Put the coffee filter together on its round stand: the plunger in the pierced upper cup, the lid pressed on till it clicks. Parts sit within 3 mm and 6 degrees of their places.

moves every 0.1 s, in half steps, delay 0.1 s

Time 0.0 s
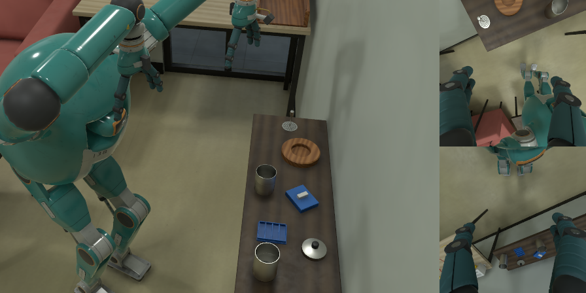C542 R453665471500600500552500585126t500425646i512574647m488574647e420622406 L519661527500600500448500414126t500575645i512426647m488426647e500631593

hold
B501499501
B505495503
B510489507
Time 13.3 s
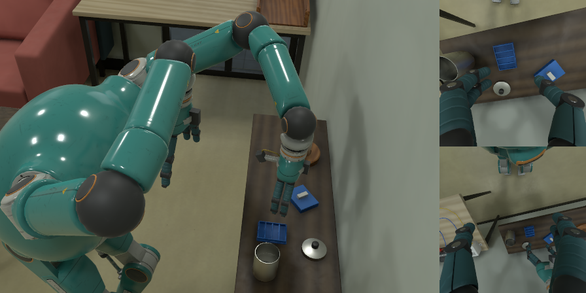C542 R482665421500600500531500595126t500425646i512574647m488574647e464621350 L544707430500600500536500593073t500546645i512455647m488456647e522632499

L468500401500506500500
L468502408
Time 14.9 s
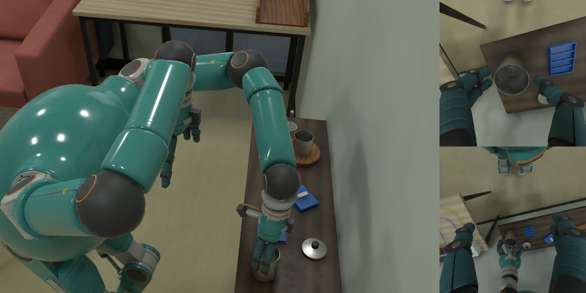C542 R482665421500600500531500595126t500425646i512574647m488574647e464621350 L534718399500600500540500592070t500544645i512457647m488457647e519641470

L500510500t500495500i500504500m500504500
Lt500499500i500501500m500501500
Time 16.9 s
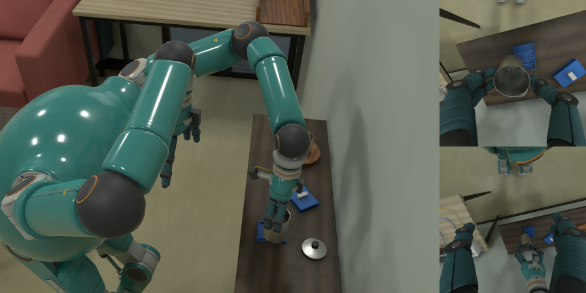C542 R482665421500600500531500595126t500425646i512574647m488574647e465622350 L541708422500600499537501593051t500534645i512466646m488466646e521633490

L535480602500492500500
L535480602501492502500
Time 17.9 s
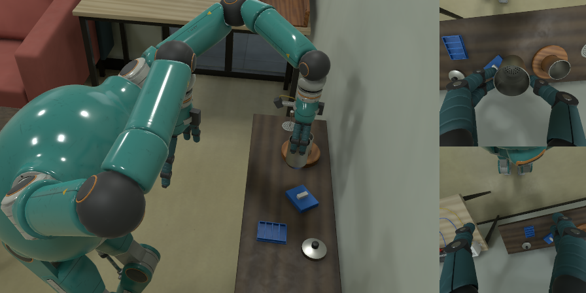C542 R482665421500600500531500595126t500425646i512574647m488574647e465622350 L559697477500600500525500597051t500534645i512466646m488466646e514633534

L535484600500494500500
L532488595
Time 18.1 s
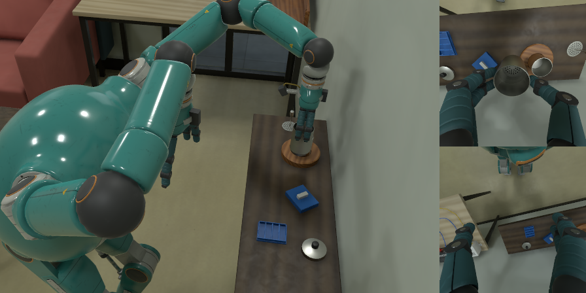C542 R482665421500600500531500595126t500425646i512574647m488574647e465622350 L563695488500600499523501597051t500534645i512466646m488466646e511635540

L528498580
L521506562e489506519
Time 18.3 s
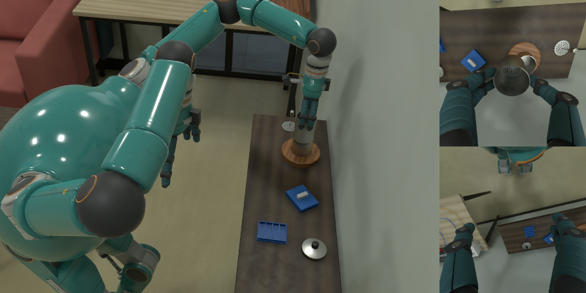C542 R482665421500600500531500595126t500425646i512574647m488574647e465622350 L566694498500600499521501598051t500534645i512466646m488466646e509637545

L513516539
L506518518
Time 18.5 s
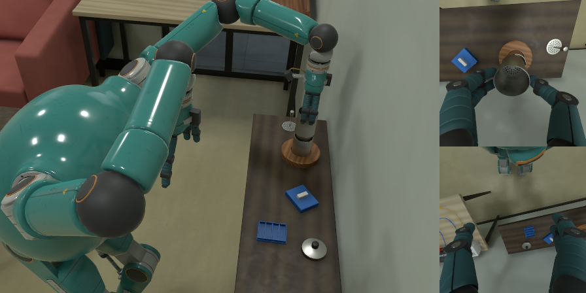C542 R482665421500600500531500595126t500425646i512574647m488574647e465622350 L568695504500600499521501598051t500534645i512466646m488466646e508638547

L502516506
L500506500502500499500
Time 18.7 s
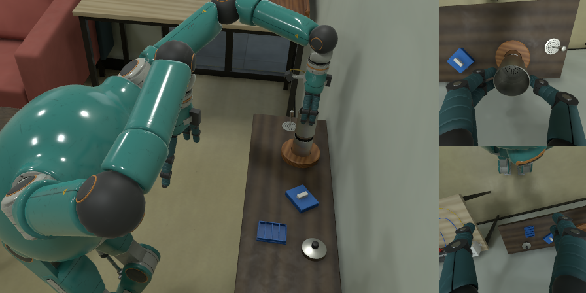C542 R482665421500600500531500595126t500425646i512574647m488574647e465622350 L569697505500600499521501598051t500534645i512466646m488466646e507639548

hold
L500498500
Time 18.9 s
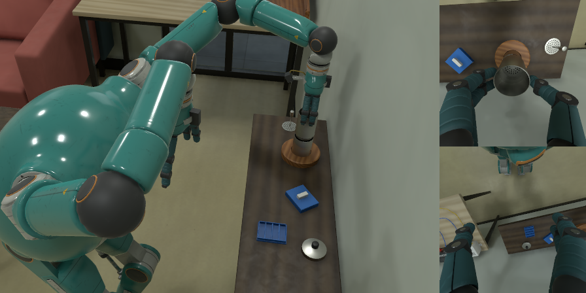C542 R482665421500600500531500595126t500425646i512574647m488574647e465622350 L569698505500600500521500598051t500534645i512466646m488466646e507639548

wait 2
L502500499
L502500496
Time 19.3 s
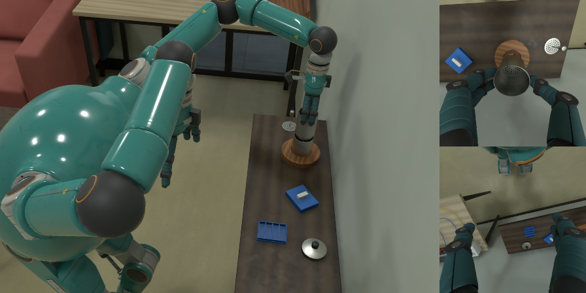C542 R482665421500600500531500595126t500425646i512574647m488574647e465622350 L569698505500600500521500598051t500534645i512466646m488466646e507639548

L501502494
L500506497
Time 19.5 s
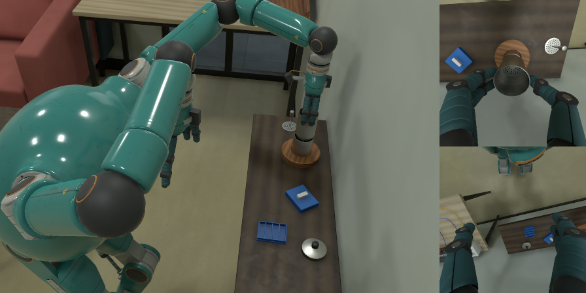C542 R482665421500600500531500595126t500425646i512574647m488574647e465622350 L569698505500600500521500598051t500534645i512466646m488466646e508639548

L500510500
L498510501
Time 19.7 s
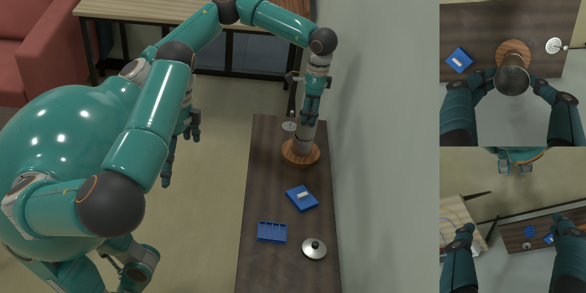C542 R482665421500600500531500595126t500425646i512574647m488574647e465622350 L569698504500600500521500598051t500534645i512466646m488466646e508639548

L498512501
L501514502
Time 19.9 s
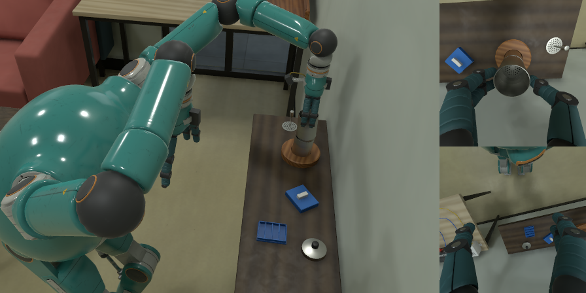C542 R482665421500600500531500595126t500425646i512574647m488574647e465622350 L569699504500600500522500598051t500534645i512466646m488466646e508639548

L502510499
hold
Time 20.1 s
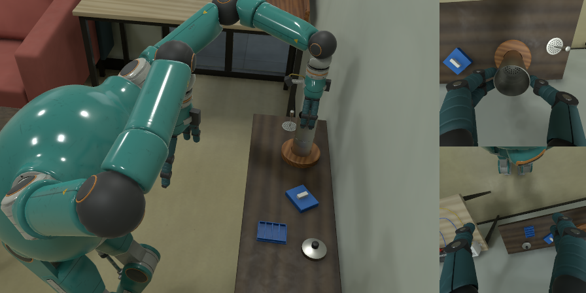C542 R482665421500600500531500595126t500425646i512574647m488574647e465622350 L569701505500600500521500598051t500534645i512466646m488466646e508640548

hold
hold
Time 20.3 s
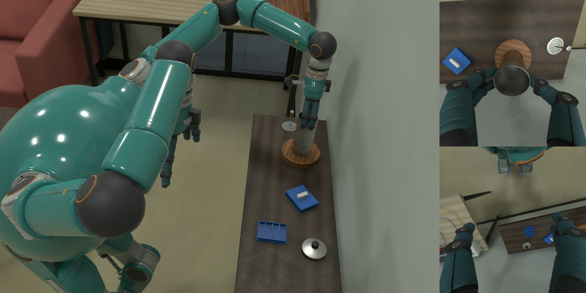C542 R482665421500600500531500595126t500425646i512574647m488574647e465622350 L569701505500600500521500598051t500534645i512466646m488466646e508640548

Lt500484496i500512498m500512498
Lt500495499i500504499m500504499
Lt500501500i500499500m500499500
Lt500502500i500498500m500498500
Lt500503500i500497500m500497500
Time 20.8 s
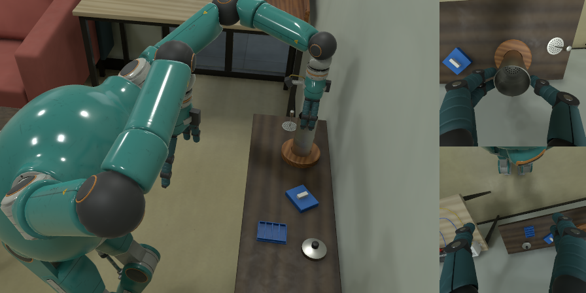C542 R482665421500600500531500595126t500425646i512574647m488574647e465622350 L569701505500600500521500598054t500536645i512465646m488465646e508640548

Li500497500m500497500
Lm500498500
hold
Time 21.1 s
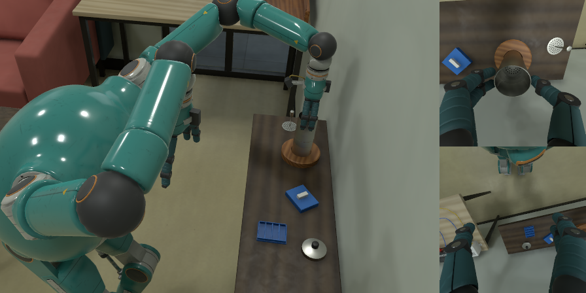C542 R482665421500600500531500595126t500425646i512574647m488574647e465622350 L569701505500600500521500598059t500538645i512463646m488463646e508640548

L500496500t500503500i500497500m500497500
L500478503
